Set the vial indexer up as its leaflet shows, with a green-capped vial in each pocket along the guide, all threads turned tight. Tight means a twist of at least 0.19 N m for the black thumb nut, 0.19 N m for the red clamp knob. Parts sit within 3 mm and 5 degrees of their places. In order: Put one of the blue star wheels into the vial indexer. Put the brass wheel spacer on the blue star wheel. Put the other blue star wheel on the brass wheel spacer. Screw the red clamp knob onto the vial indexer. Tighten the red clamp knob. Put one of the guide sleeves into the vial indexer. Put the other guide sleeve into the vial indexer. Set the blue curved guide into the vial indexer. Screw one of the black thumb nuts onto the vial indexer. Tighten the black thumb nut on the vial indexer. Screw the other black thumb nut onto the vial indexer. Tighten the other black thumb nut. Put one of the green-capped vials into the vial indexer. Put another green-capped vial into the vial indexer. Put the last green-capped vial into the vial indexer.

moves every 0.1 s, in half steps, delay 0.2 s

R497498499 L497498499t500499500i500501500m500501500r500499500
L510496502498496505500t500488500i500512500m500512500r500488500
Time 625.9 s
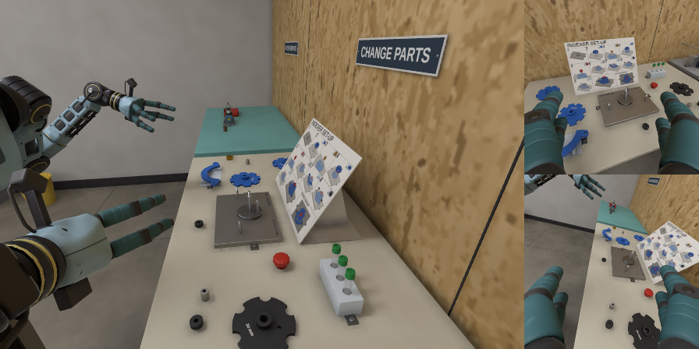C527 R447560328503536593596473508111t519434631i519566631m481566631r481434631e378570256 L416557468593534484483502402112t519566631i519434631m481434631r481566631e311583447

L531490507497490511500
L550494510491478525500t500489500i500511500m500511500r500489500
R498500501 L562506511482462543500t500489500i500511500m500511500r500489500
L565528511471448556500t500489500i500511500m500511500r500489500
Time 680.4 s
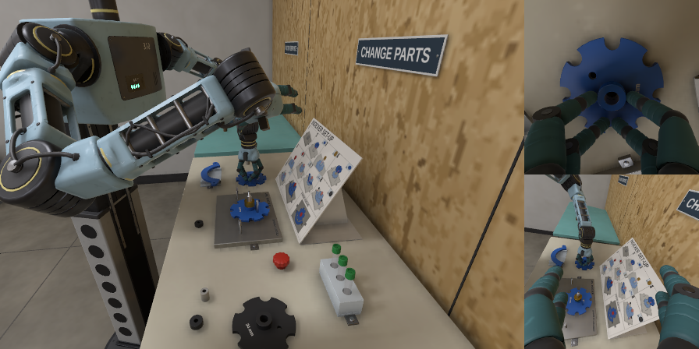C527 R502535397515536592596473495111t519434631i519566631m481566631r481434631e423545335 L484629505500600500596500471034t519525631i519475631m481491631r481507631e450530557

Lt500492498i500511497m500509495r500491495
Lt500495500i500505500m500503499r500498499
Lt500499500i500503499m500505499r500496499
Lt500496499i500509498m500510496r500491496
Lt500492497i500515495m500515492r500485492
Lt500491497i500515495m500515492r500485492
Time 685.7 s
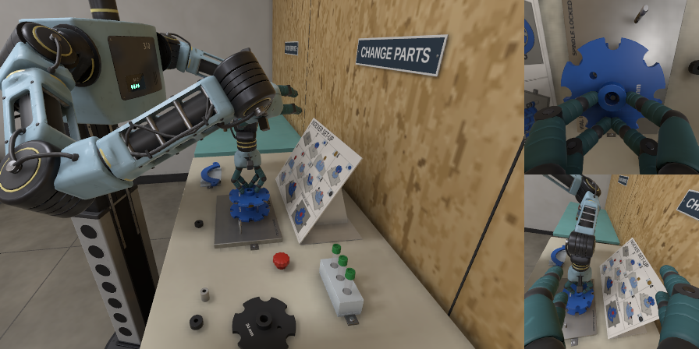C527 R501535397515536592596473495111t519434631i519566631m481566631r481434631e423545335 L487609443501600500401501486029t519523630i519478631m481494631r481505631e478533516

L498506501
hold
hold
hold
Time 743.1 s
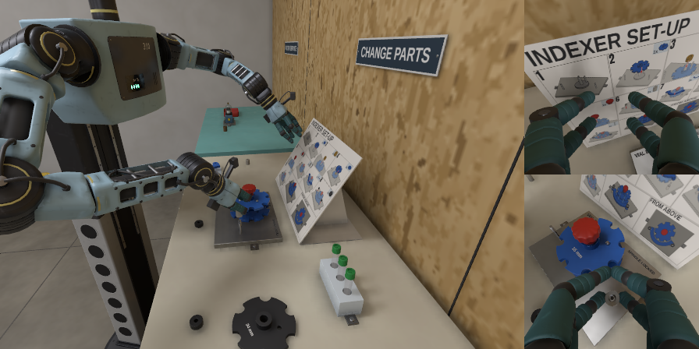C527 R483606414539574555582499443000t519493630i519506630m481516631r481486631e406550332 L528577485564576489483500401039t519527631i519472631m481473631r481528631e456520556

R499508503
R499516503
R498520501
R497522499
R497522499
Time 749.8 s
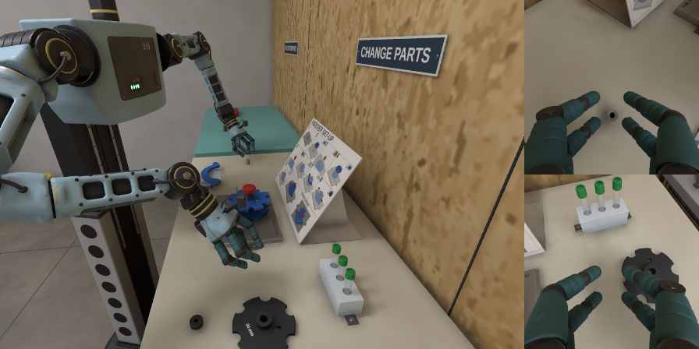C527 R492607365564576489483500401023t519480631i519520631m481520631r481480631e395547329 L480618550547579460435500424027t519522631i519478631m481478631r481521631e427503569

L509546486
L509542486
L505528493
hold
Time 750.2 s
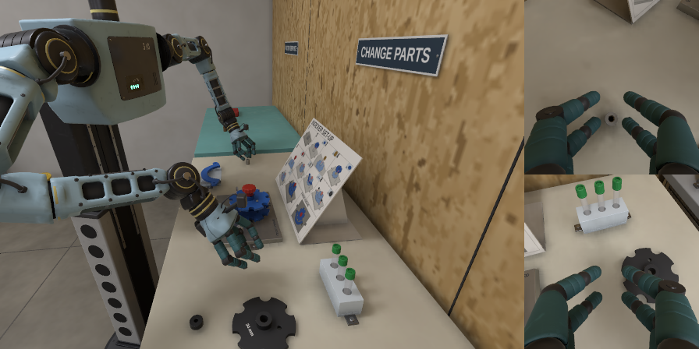C527 R492607365564576489483500401023t519480631i519520631m481520631r481480631e395547328 L481623549546579459434500424027t519522631i519478631m481478631r481521631e429508569

hold
Lt500495500i500505500m500505500r500495500
L499498498
Li500505500m500505500
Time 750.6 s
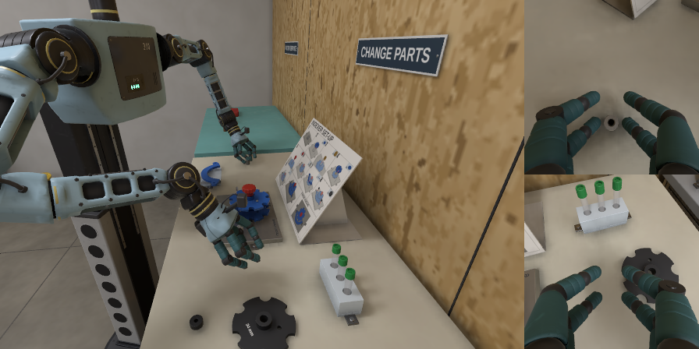C527 R492607365564576489483500401023t519480631i519520631m481520631r481480631e395547328 L482626548547579460435500424026t519521631i519479631m481479631r481521631e430511569

Lt500495500i500505500m500505500r500495500
Lt500496500i500505500m500505500r500495500
Lt500495500i500505500m500505500
Lt500495500i500505500m500500499r500501500
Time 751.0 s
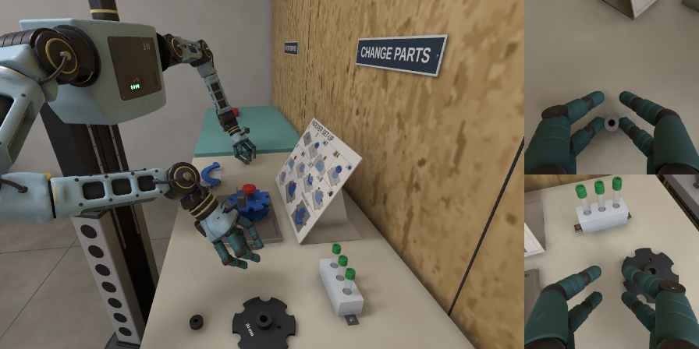C527 R492607365564576489483500401023t519480631i519520631m481520631r481480631e395547329 L482626548547579460435500424015t519516631i519484631m481484631r481516631e430511569

Lt500495500i500505500m500500499
Lt500495500i500505500
Lt500495500i500505500
Lt500495500i500505500
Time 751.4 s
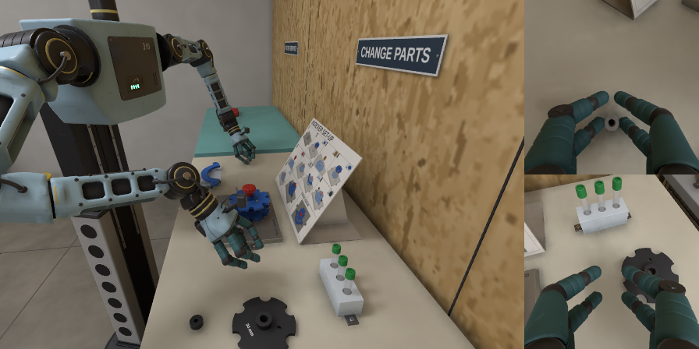C527 R492607365564576489483500401023t519480631i519520631m481520631r481480631e395547328 L482626548547579460435500424004t519510631i519490631m481484631r481517631e430511569

Lt500499499i500504498m500504499r500495498
L497496499t500497498i500508496m500509497r500490497
L497480499t500499498i500504497m500505498r500494498
L497462499t500499499
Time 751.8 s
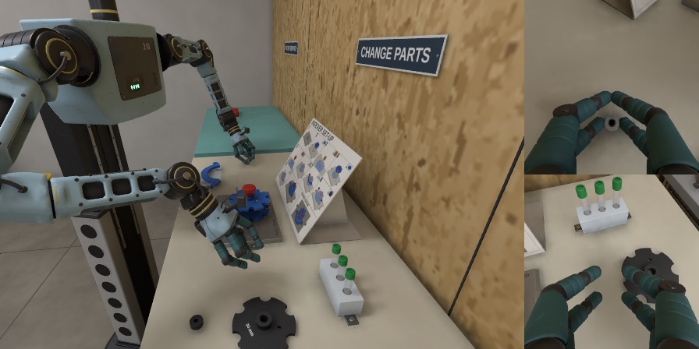C527 R492607365564576489483500401023t519480631i519520631m481520631r481480631e395547328 L482626548547579460435500424000t519507631i519493631m481485631r481516631e430511569

L497450499
L497448499
L497462499
L497478499500500500500
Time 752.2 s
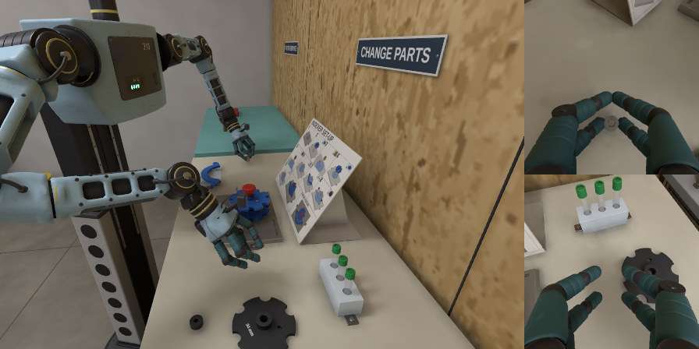C527 R492607365564576489483500401023t519480631i519520631m481520631r481480631e395547329 L482620548547579460435500424000t519507630i519494630m481485631r481515631e428505569

hold
hold
hold
hold
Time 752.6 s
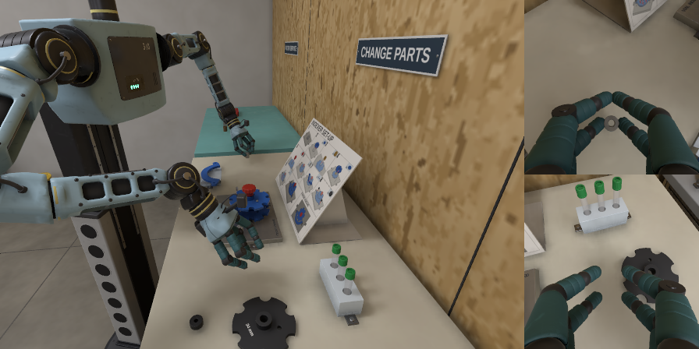C527 R492607365564576489483500401023t519480631i519520631m481520631r481480631e395547329 L482617548547579460435500424000t519507630i519494630m481485631r481515631e428503569

hold
hold
L499498498
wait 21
L496482479
L494468454500504500500
L491460410500512500500
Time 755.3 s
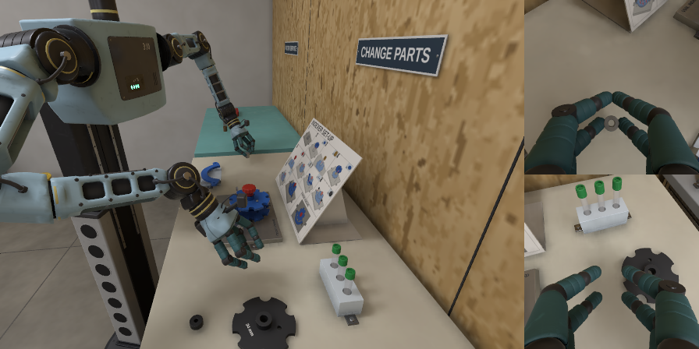C527 R492607365564576489483500401023t519480631i519520631m481520631r481480631e395547329 L482617548547579460435500424000t519507630i519494630m481485631r481515631e428503569

L490464372500520500500
L488472344500528500500
L485478329498532501500
L485478325498536501500
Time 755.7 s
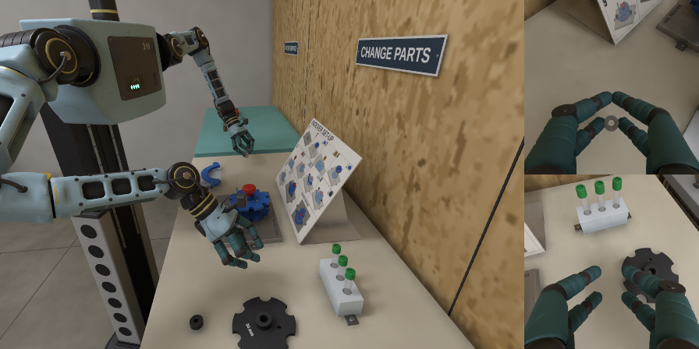C527 R492607365564576489483500401023t519480631i519520631m481520631r481480631e395547329 L481612535544579458430500428000t519507630i519494630m481485631r481515631e426499569

L485478325498538501500
L484476323498538501500
L484474323498538501500
L483470324499538503500
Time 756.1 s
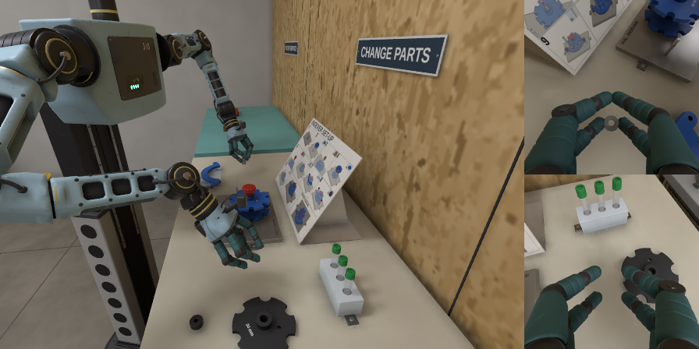C527 R492607365564576489483500401023t519480631i519520631m481520631r481480631e395547329 L480609508535579450418500442000t519507630i519494630m481485631r481515631e430503569

L483468326499538503500
L483468329499534503500e479676464
L485474337498530501500
L489492366498522501500
